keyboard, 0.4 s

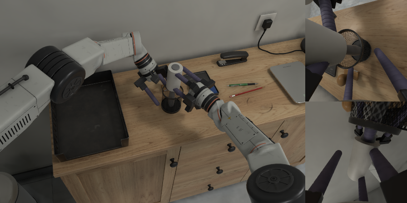R 95 713 680, -66 -1 75, -38 86 -33, 73. L 74 821 676, 57 76 -31, -75 32 -57, 92. Camera 884, 1 79 61, 100 -2 0

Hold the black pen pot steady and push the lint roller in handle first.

R> z15 L> x2
